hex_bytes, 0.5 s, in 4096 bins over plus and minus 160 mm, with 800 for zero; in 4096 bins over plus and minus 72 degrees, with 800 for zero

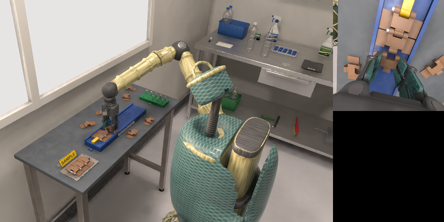R -223 1045 1393, 0 100 0, -87 0 49, 42. Base. Camera 1100, 5 55 83, 100 -9 0

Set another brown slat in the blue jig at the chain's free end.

8667FC800800800800B72800800800
